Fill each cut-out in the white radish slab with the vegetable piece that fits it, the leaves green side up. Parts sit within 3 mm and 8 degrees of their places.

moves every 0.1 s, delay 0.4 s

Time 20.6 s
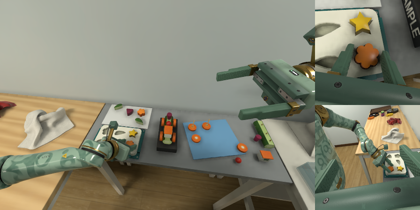C544 R538545304402520497496499600110e622574255 L469637326529576558589501454048e385584270

L503481521
L506486538500500499503
L508490549
L509492552
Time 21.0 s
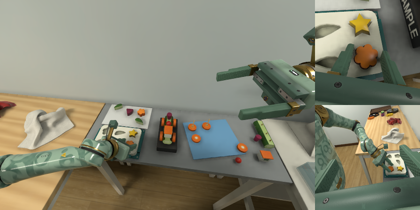C544 R538545304402520497496499600110e622574255 L469632328529576558589500454048e385582271

L510493553501499500500
L509495554
L509497553501499499500
L509499551
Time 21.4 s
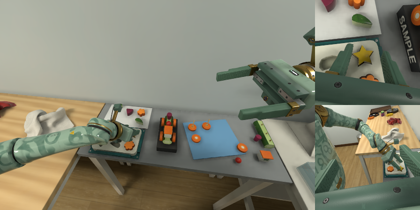C544 R538545304402520497496499600110e622574255 L472629346530576557589500454051e391580281

L507501543
L505503533501499500500
L503505518
L501504506
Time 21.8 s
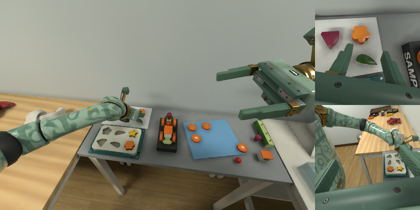C544 R538545304402520497496499600110e622574255 L476628368529576558590499455051e403579292

L499503500
hold
hold
L500500499
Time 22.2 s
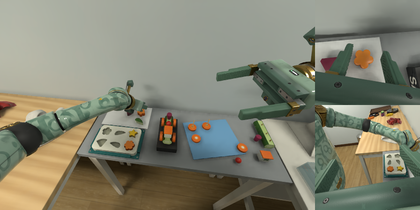C544 R538545304402520497496499600110e622574255 L477629378529575559590500456051e409579296

hold
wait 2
L500499499
hold
hold
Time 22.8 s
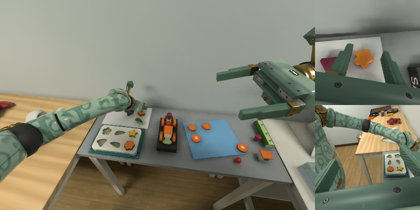C544 R538545304402520497496499600110e622574255 L477630377529575559590500456051e409579296

hold
L500509500
L500518500
L500519500
L500514499
L500509499
L500505500
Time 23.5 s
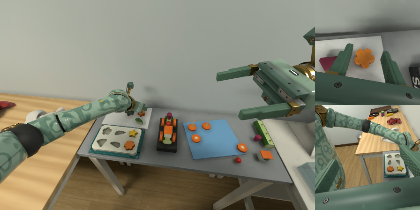C544 R538545304402520497496499600110e622574255 L477635378529575559590500456051e410580295

L500502500
hold
hold
L500500500501500500480
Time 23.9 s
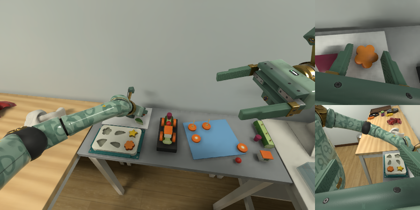C544 R538545304402520497496499600110e622574255 L477638378529575559590500456051e412582295

hold
hold
hold
hold
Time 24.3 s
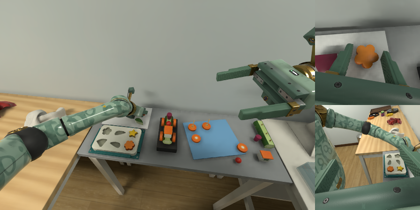C544 R538545304402520497496499600110e622574255 L477639378529575560590500456039e412582295

hold
L499490499499499500490
L497480497499498500500
L486474489500493500500
L474476479500488500500
L464482472500483500500
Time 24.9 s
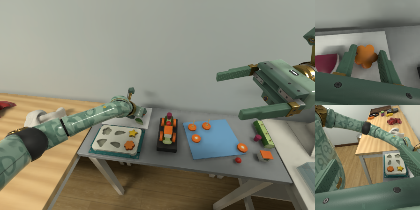C544 R538545304402520497496499600110e622574255 L477636377528575559590500457038e411582295

L459488468499480500500
L456494466499479500500
L455498465499479500500
L455501465500478501500
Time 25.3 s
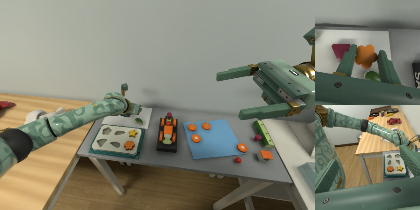C544 R538545304402520497496499600110e622574255 L467628370519575563596500472038e401580290

L458504466500479501500
L465508472500483501500
L474511478499487500500
L485510488499492500500
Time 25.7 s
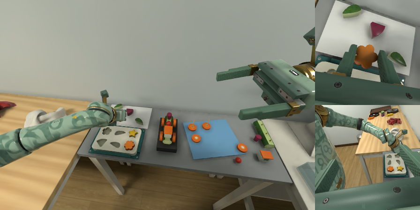C544 R538545304402520497496499600110e622574255 L446626353496575566600499506038e389579279

L495507496
hold
hold
hold
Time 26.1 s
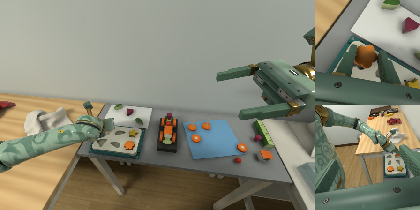C544 R538545304402520497496499600110e622574255 L437629346486575564598499522038e384579273

L500504500
L500509500500501500500
L500509500
L500506500
L500506500
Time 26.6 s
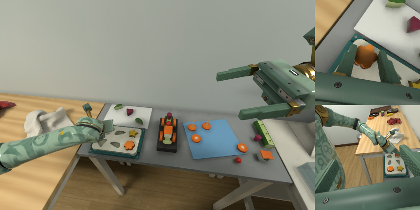C544 R538545304402520497496499600110e622574255 L437631346486575564598500522038e384580273

L500507500
L500507500
L500506499500500500511
hold
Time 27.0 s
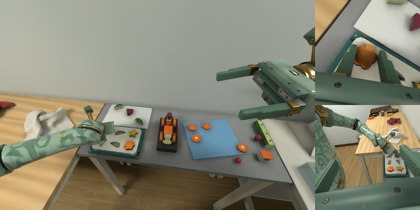C544 R538545304402520497496499600110e622574255 L437634346486576564598500521038e385581272

hold
hold
hold
hold
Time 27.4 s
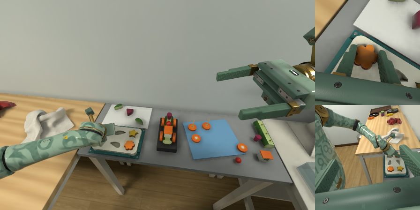C544 R538545304402520497496499600110e622574255 L437637346486575564598500521049e385582272

L500493501
L501486502
L507482511497499499500
L514484521494499499500
L520488531492499498500
